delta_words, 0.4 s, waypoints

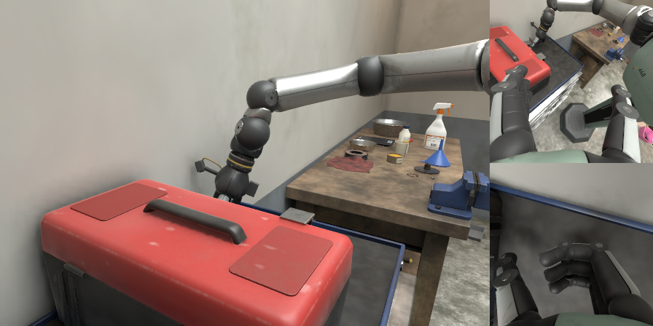R -56 378 724, -34 94 -11, 15 17 97, 55, tips 0 -94 133, 23 -22 98, 0 -22 98, -23 -22 98. L 241 11 215, -4 47 88, 97 -19 15, 126, tips 0 76 145, 23 -74 147, 0 -74 147, -23 -74 147. Camera 403, 1 30 96, 100 -4 0

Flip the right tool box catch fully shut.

R left 3 up 34 away 7 tipaway 0 close 1t500500500i500500500m500500500r500500500 L right 1 tipaway 0
